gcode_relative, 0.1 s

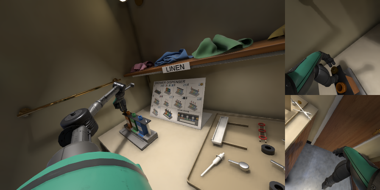R 447 -217 94, 0 0 -100, 100 1 0, 96, tips 15 -12 123, 21 106 124, 4 106 125, -13 107 122, -28 104 102. L 275 859 150, 2 -1 -100, 24 -97 1, 33, tips 14 -23 124, 23 -72 125, 7 -71 125, -10 -41 62, -22 -40 56. Base. Head 67 9. Camera 175 85 441, 32 91 -27, 88 -39 -27

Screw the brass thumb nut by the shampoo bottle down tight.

T2 G91 G1 X-0.5 Y0.3 Z0.3 A-0.1 B-0.1 C6.1 S25.2
T2 M100 (thumb) 0.0 1.2 0.0
T2 M100 (middle) 0.0 1.0 0.0
